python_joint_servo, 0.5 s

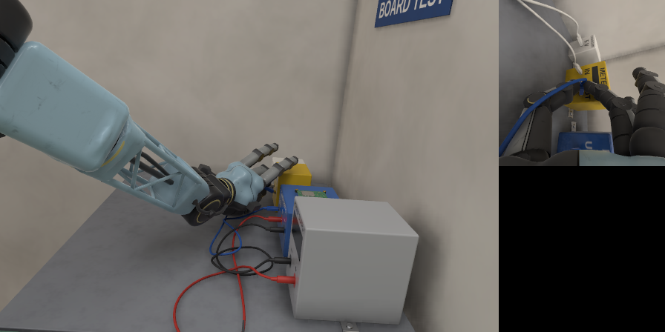R joints 54 103 58 85 -70 -23 -6, 944 -44 61, 88 43 -21, 33 -24 91, 2, tips 0 -14 175, 30 95 177, 0 11 178, -30 95 177. Torso joints 685. Camera 413 -744 378, 55 79 -29, 83 -55 7
arm.servo_j([0.941, 1.792, 1.009, 1.486, -1.220, -0.409, -0.110])
arm.gripper.move(0.002)
arm.move_thumb(0.000, -0.014, 0.175)
arm.move_index(0.030, 0.095, 0.177)
arm.move_middle(0.000, 0.011, 0.178)
arm.move_ring(-0.030, 0.095, 0.177)
torso.move(0.685)

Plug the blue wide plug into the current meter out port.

arm.servo_j([0.939, 1.793, 1.011, 1.480, -1.227, -0.405, -0.102])
arm.gripper.move(0.000)
arm.move_thumb(0.000, -0.002, 0.170)
arm.move_index(0.030, 0.094, 0.177)
arm.move_middle(0.000, -0.008, 0.169)
arm.move_ring(-0.030, 0.094, 0.177)
